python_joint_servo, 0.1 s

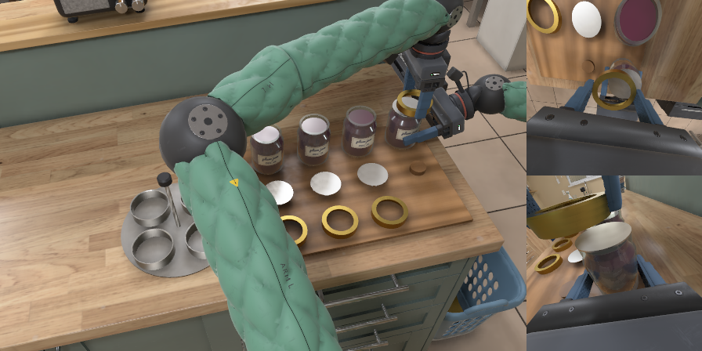R joints 91 47 -95 98 -18 41 -79, 818 -53 47, -2 97 -26, 100 2 0, 71. L joints 116 19 -102 87 115 -88 150, 797 -57 142, -2 0 -100, 100 -8 -2, 70. Torso joints 499. Camera 81 365 811, 65 -9 -75, -18 -98 -5
right.servo_j([1.594, 0.820, -1.656, 1.702, -0.314, 0.723, -1.387])
right.gripper.move(0.071)
left.servo_j([2.020, 0.330, -1.784, 1.515, 2.003, -1.543, 2.626])
left.gripper.move(0.070)
torso.move(0.499)

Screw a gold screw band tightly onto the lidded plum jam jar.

right.gripper.move(0.062)
left.servo_j([2.013, 0.316, -1.798, 1.477, 1.986, -1.532, 2.660])
left.gripper.move(0.062)
torso.move(0.498)
